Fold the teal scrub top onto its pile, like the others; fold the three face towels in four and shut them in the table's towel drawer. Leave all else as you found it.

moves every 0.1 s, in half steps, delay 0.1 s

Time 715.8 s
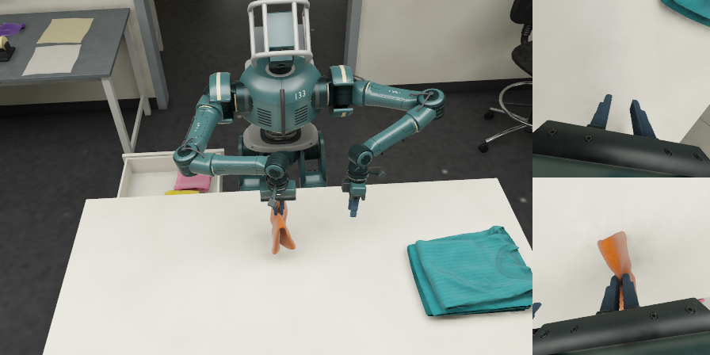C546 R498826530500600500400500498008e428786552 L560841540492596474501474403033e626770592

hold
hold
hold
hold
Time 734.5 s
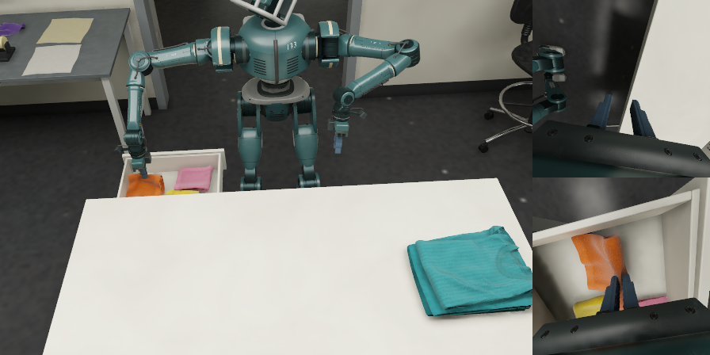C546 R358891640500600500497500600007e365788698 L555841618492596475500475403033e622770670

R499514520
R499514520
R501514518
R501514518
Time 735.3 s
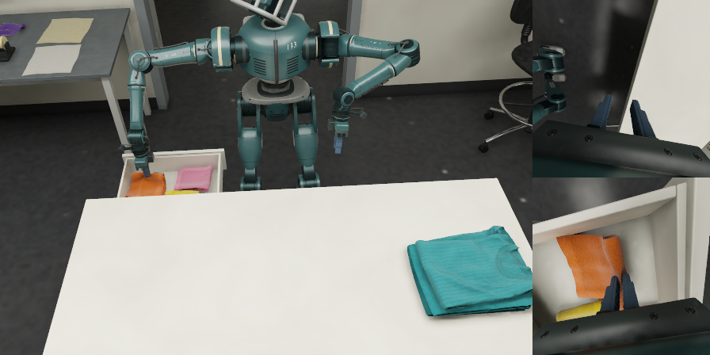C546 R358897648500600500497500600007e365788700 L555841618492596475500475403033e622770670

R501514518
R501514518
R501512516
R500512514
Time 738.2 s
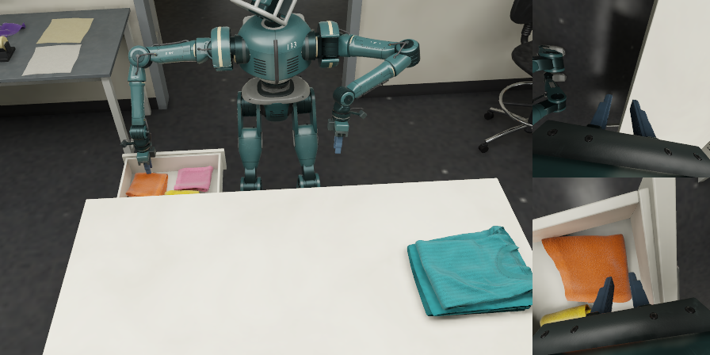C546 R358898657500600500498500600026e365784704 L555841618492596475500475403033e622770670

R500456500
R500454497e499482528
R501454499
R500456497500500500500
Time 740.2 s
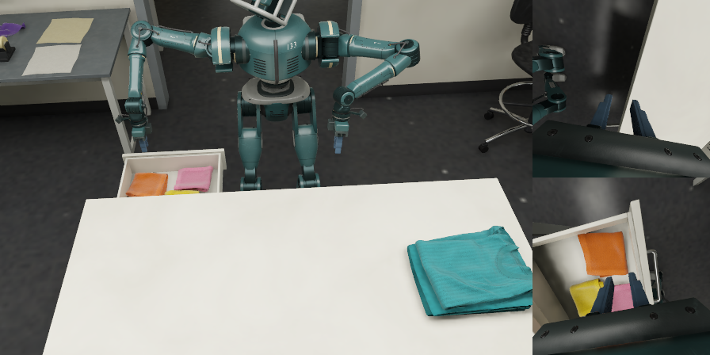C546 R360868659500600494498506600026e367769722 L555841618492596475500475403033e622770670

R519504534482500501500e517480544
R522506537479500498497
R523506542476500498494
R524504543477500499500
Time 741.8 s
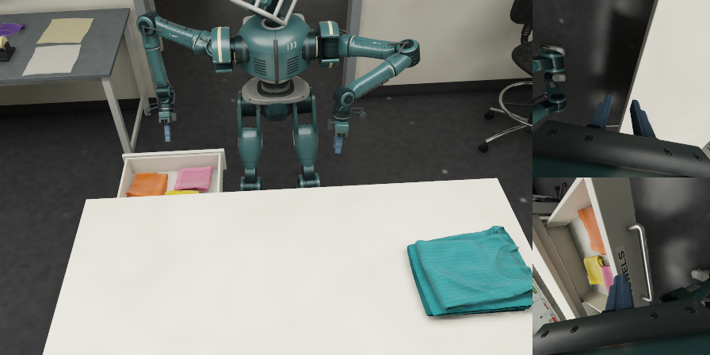C546 R379882684502575434499566575000e372766737 L555841618492596475500475403033e622770670

R510536499492500500500e467544413
R507536493e474544414
R506534492499500501500e482542429
R503528492
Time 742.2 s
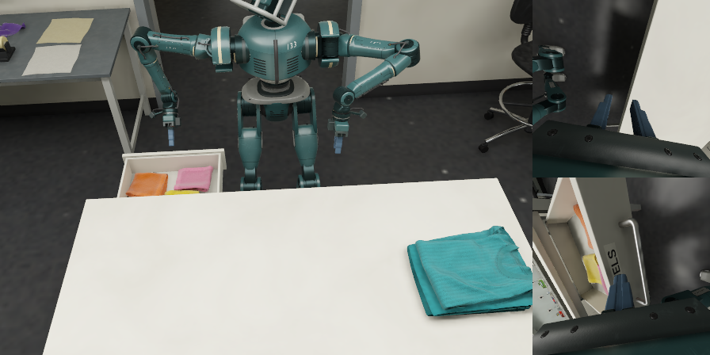C546 R381889684502571429499571571000e366775721 L555841618492596475500475403033e622770670

R503522494
R500512497
R501504499
hold
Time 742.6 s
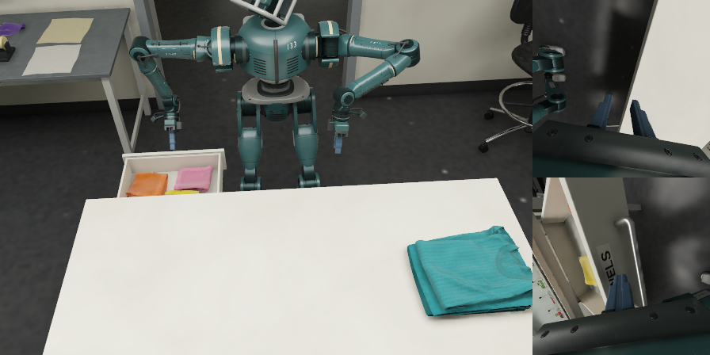C546 R382893682501570429499571570000e365781713 L555841618492596475500475403033e622770670

hold
R500500494
R499500487
R500500483
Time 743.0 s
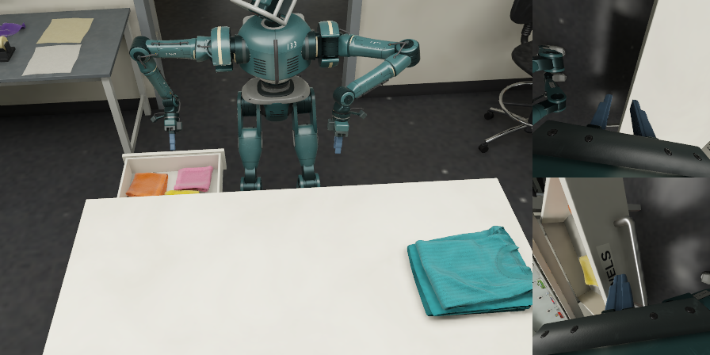C546 R382893682501571429499571571000e365781713 L555841618492596475500475403033e622770670

R499500482
R501500480e500498494
R501500477e500498492 Le501496501
R501500472e502498490
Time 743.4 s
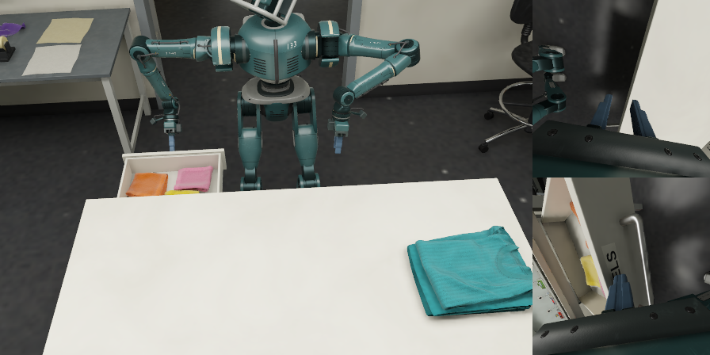C546 R382893678501570429499571570000e365781713 L555841618492596475500475403033e622770670

R501500472e503498494
R500498462e503500492
R500498453e502502490
R499500449497500500500e500502492
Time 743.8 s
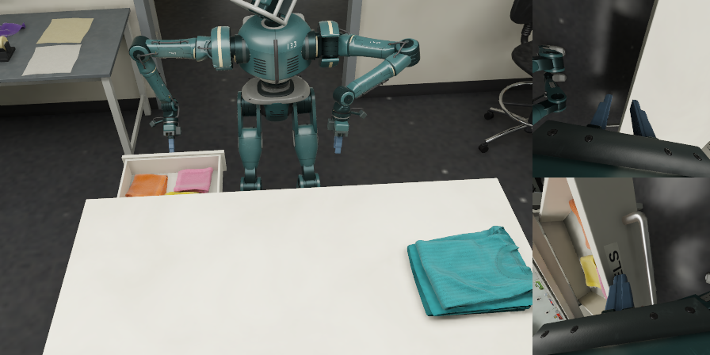C546 R382893673501572430499570572000e365780711 L555841619492596475500475403033e622770670

R500500448e499504496
R499500446497500500500e500506497
R500500448e502506493
R500500448
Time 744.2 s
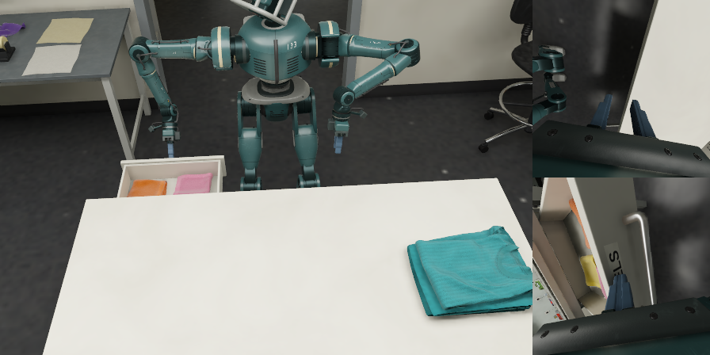C546 R382893665502571430498570571000e365780711 L555841619492596475500475403033e622770670

R500500448
R499500446
R499500446
R497502448
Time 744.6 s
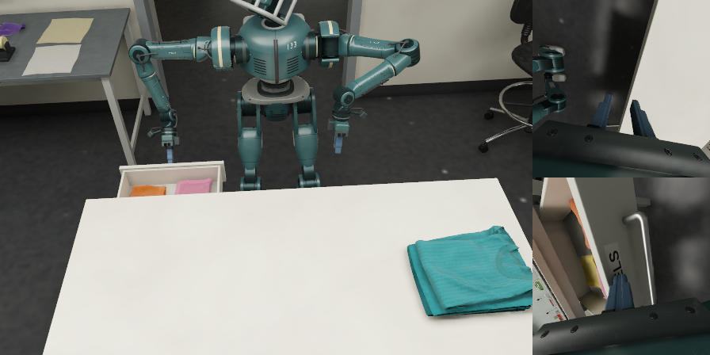C546 R383893656502571430498570571000e365781709 L555841619492596475500475403033e622770670

R497502448
R499502449
R499502449
R497502448
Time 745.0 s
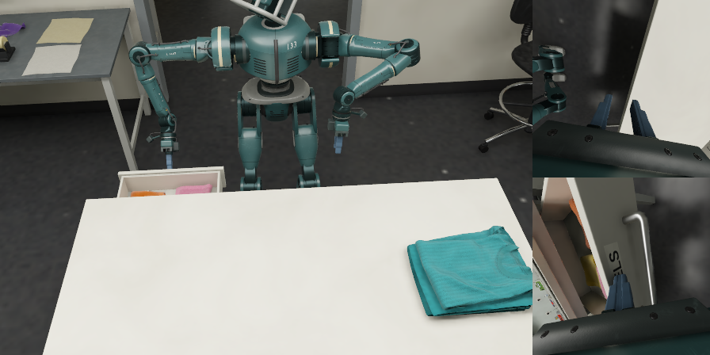C546 R383893647502571430498570571000e365783707 L555841619492596475500475403033e622770670

R497502448
R497502448
R497502448
R497502448
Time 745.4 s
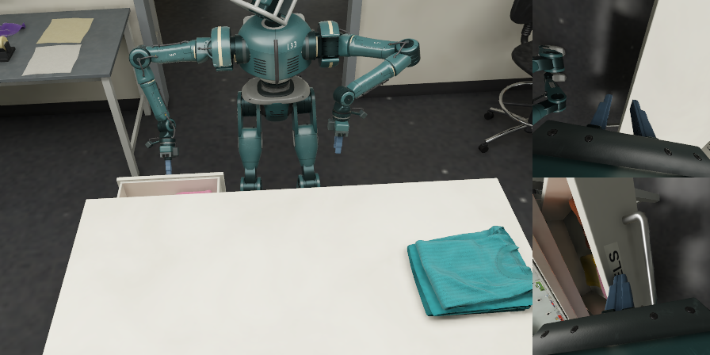C546 R383893639502571430498570571000e365785705 L555841619492596475500475403033e622770670

R497502448
R496502449
R496504449
R496504449
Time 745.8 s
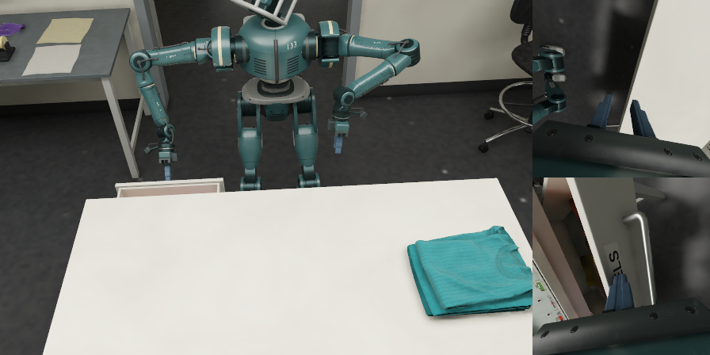C546 R384893630502571430498570571000e365788702 L555841619492596475500475403033e622770670

R496504449
R496504449
R497504450
R496504452
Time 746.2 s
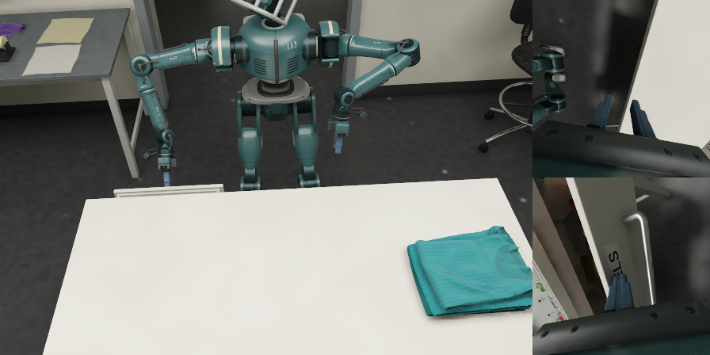C546 R384893621502571430498570571000e365790698 L555841619492596475500474403033e622770670

R496502455
R496502457
R497502459
R494504462
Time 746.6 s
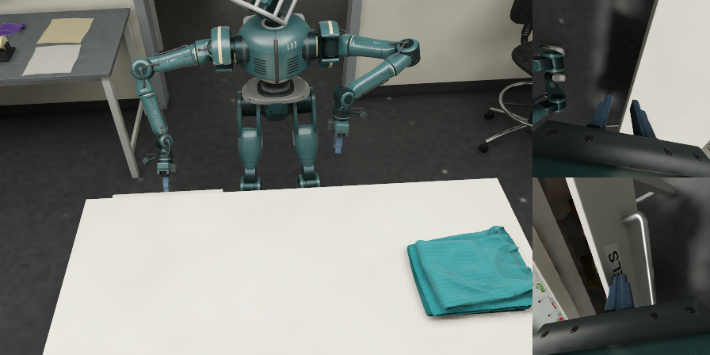C546 R384893614502571430498570571000e366793695 L555841619492596475500475403033e622770670

R495502466
R495504469
R495504472
R495504474
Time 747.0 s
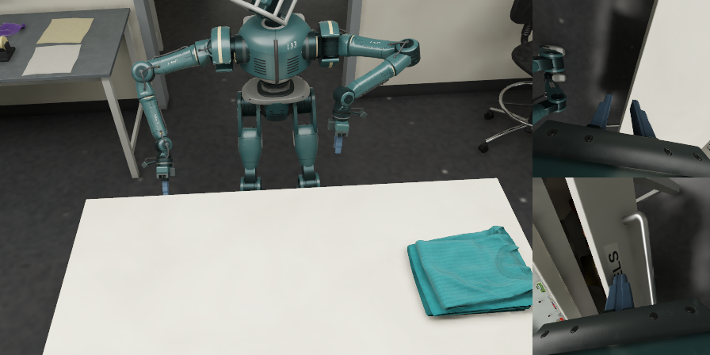C546 R384893609502571429498571571000e367794692 L555841619492596475500474403033e622770670

R495504477500500500500
hold
hold
hold
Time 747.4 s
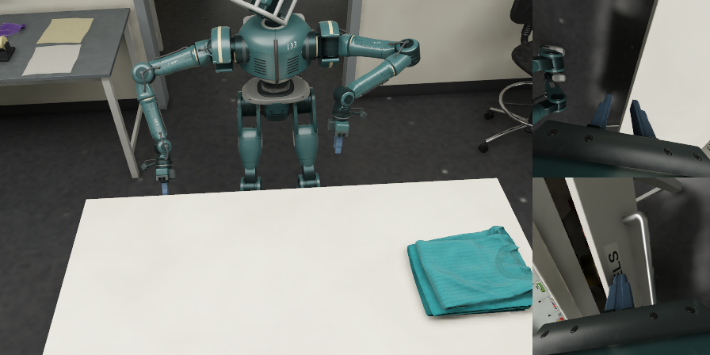C546 R384893606503571430498571571000e368795690 L555841619492596475500475403033e622770670

hold
R495504489
R495504486
R495504483
R495504483
R493504484
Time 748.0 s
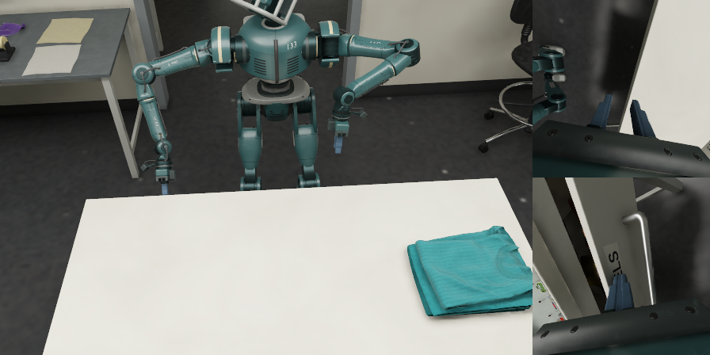C546 R384893605503571430498571571000e368795689 L555841619492596475500475403033e622770670

R493504484
R495504483
R495504483
R493504484
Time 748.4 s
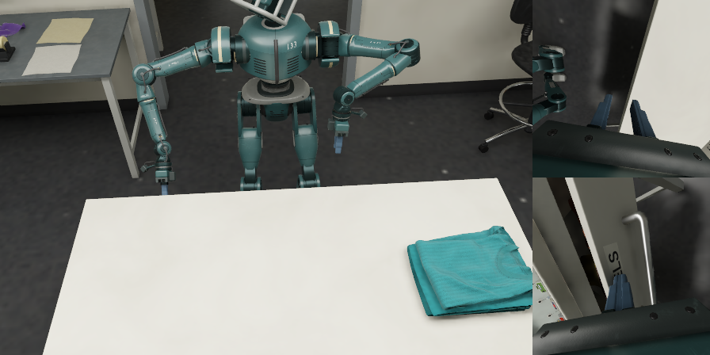C546 R384893603503571429498571571000e368796688 L555841619492596475500475403033e622770670

R493504484
R493504484
R493504484
R493504484
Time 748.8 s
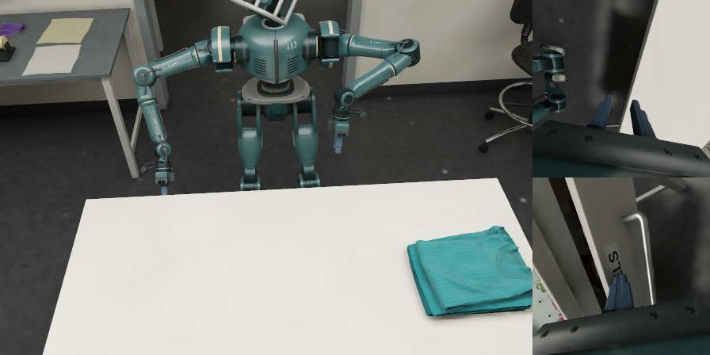C546 R384893602503571430498571571000e369796687 L555841619492596475500475403033e622770670

R493504481
R493504481
R493504484
R493504484
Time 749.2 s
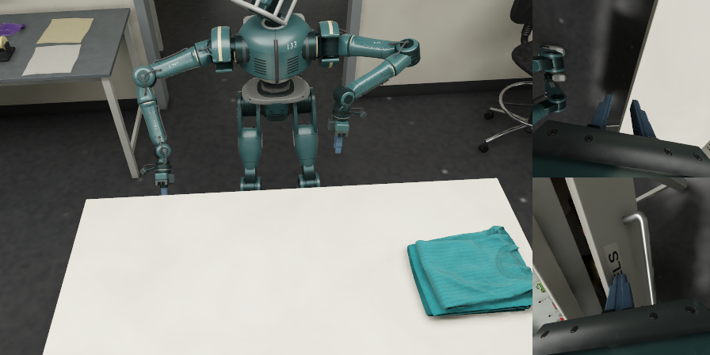C546 R384893600503571430498571571000e369796686 L555841619492596475500475403033e622770670

R493504484
R492504483
R493504484
R492504483
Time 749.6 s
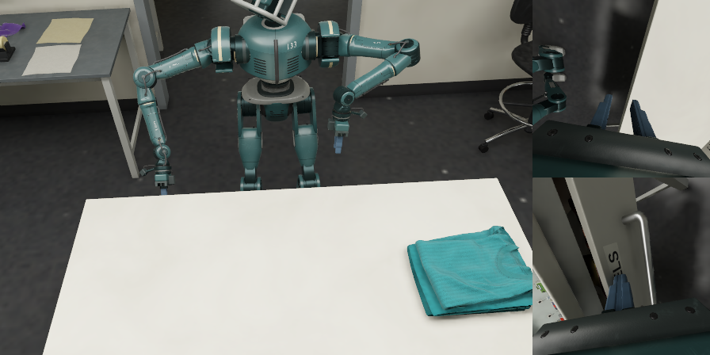C546 R384892598503571430498571571000e369797684 L555841619492596475500475403033e622770670

R493504484
R493504484
R493504484
R492504483
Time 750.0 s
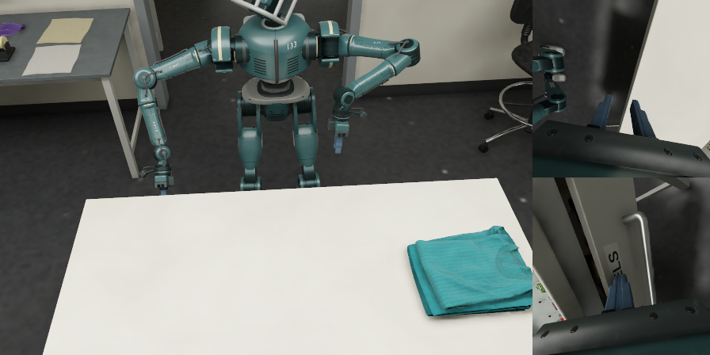C546 R385892596503571430498571571000e370797683 L555841619492596475500475403033e622770670

R492504483
R492504483
R493504484
R492504486
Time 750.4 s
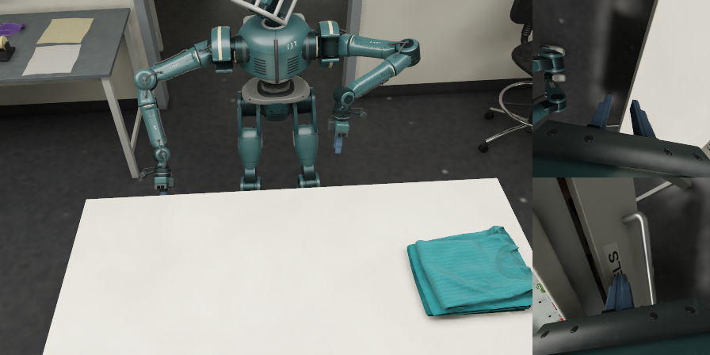C546 R385892594503571430498571571000e370797682 L555841619492596475500474403033e622770670

R492504486
R492504483
R491504479
R499504499500500500500
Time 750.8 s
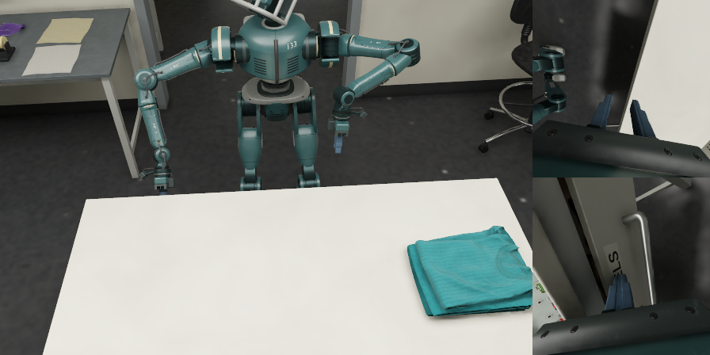C546 R385892594503571430498570571000e371797681 L555841619492596474500474403033e622770670

hold
hold
R500500497
hold
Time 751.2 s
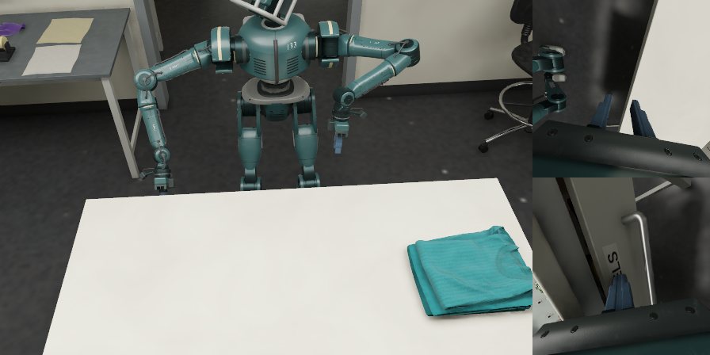C546 R385893594504571430498570571000e371797681 L555841618492596475501475403033e622770670

hold
R500496506
R500492517
R498488530
R498486538499502501510
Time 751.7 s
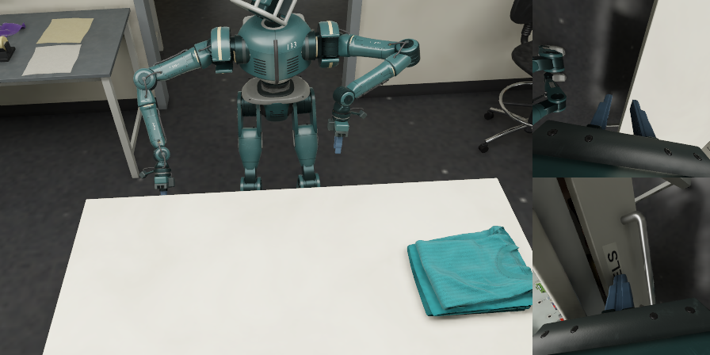C546 R385892595504571430498570571000e370797683 L555841618492596475500475403033e622770670

R500482544499502501506
R501478548499502501514
R504470545
R506466541500500500524
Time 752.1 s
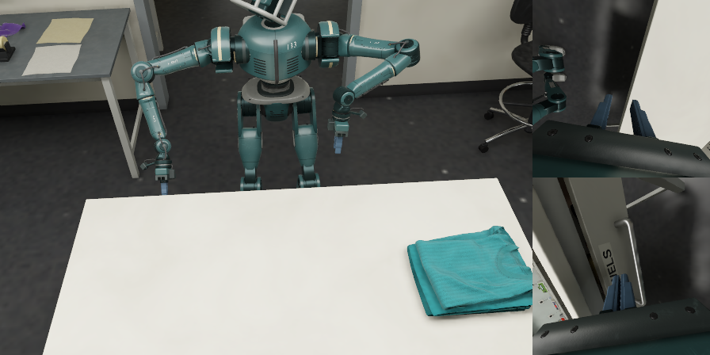C546 R384888604502571429499571571003e367793690 L555841618492596475500475403033e622770670

R507462540
R506462541500500500518
R507464543
R507464540500500500515
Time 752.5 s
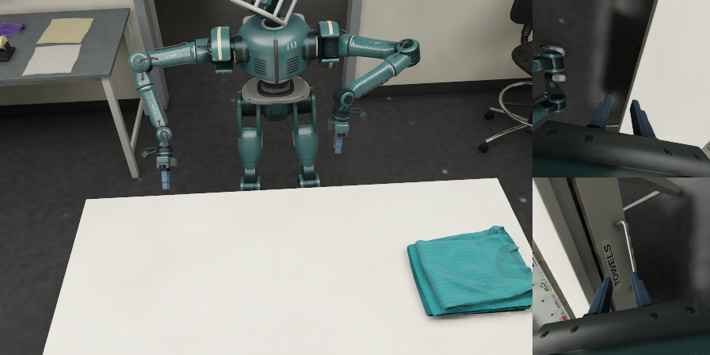C546 R386881613502570429498571570036e365787700 L555841618492596475500475403033e622770670

R507462540
R507464540501500499512
R505468537
R505472531500500500506e503482541
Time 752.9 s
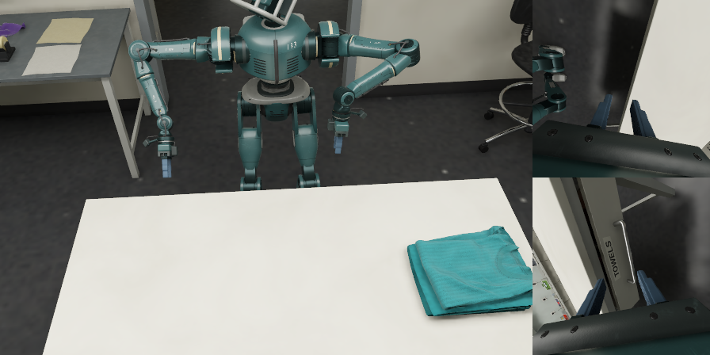C546 R387873622501571429499571571060e365781710 L555841618492596475500475403033e622770670

R505476526e503484538
R504482518e503490527
R501492510
hold
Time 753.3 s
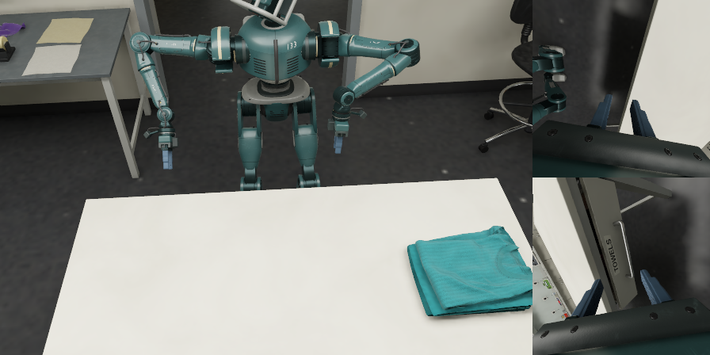C546 R388868628501571429499571571066e365778718 L555841618492596475500475403033e622769670

R500500500
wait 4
R499502501
hold
hold
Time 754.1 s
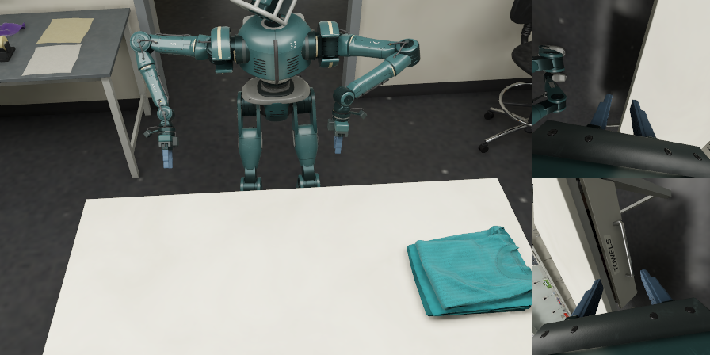C546 R388868628501571429499571571066e365778718 L555841618492596475500475403033e622769670

hold
E507498
E527492
E558483
E593473
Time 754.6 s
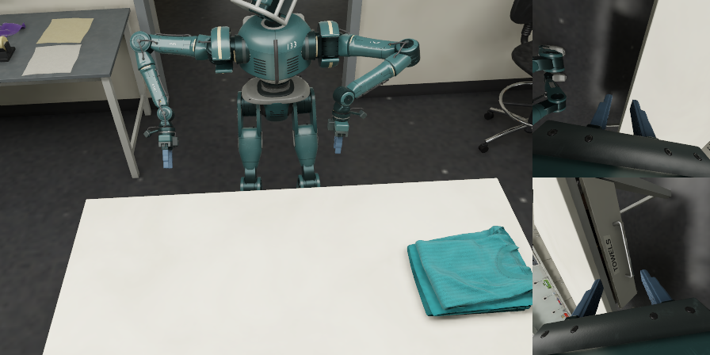C546 R388868628501571429499571571066e365778719 L555841618492596475500475403033e622769670

E622464
E642458
E650455
E646456
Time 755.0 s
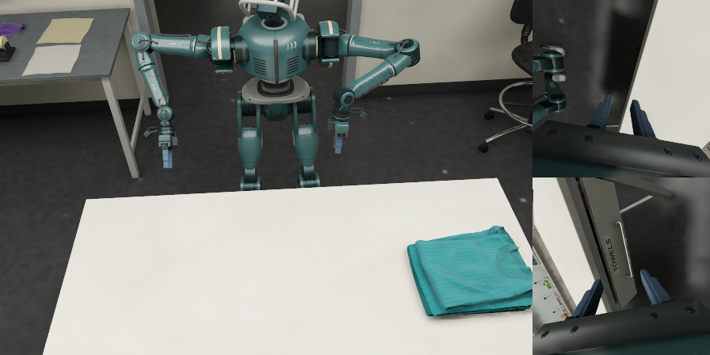C546 R388868628501571429499571571066e365778719 L555841618492596475500475403033e622769670

E629461
E602470
E566480
hold
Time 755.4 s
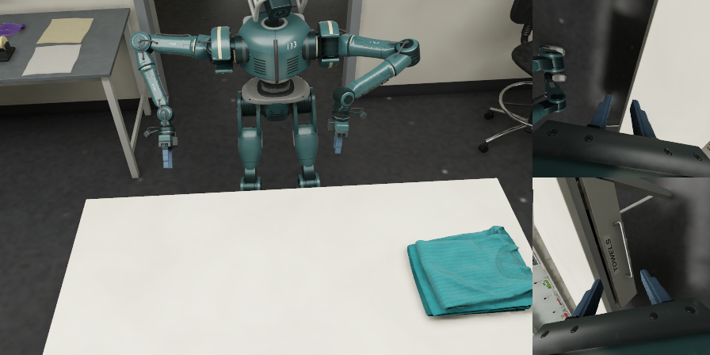C546 R388868628501571429499571571066e365778719 L555841618492596475500475403033e622769670

hold
hold
hold
hold
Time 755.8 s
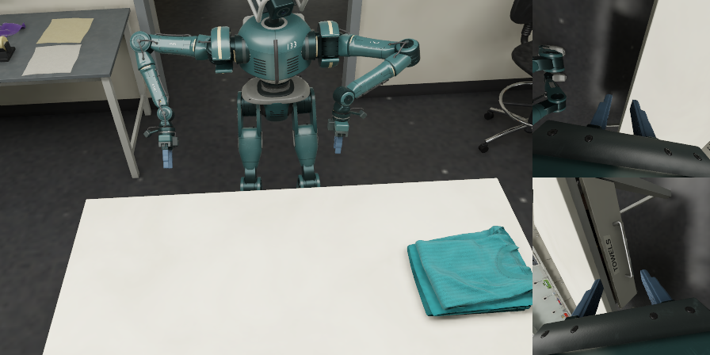C546 R388868628501571429499571571066e365778719 L555841618492596475500475403033e622769670

hold
hold
hold
hold
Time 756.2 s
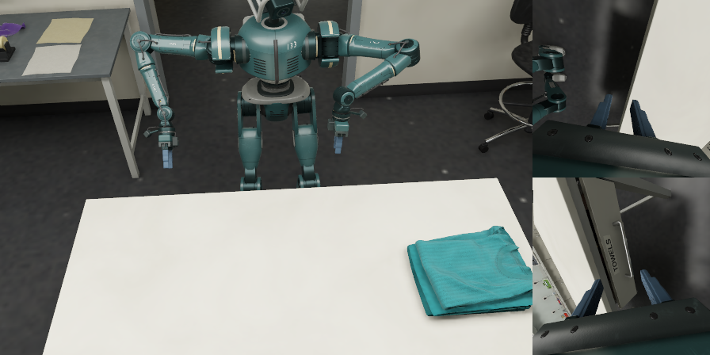C546 R388868628501571429499571571066e365778719 L555841618492596475500475403033e622769670

hold
hold
hold
hold
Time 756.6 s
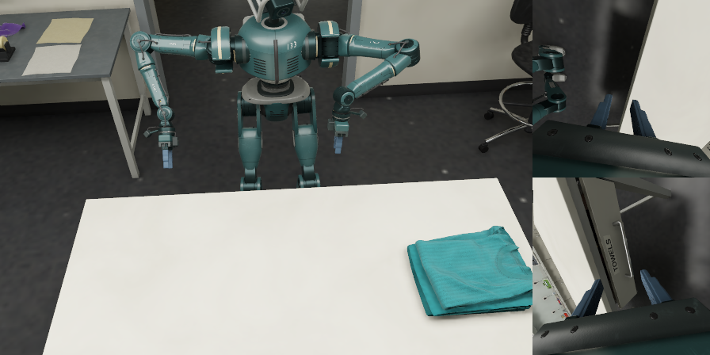C546 R388868628501571429499571571066e365778719 L555841618492596475500475403033e622769670

done
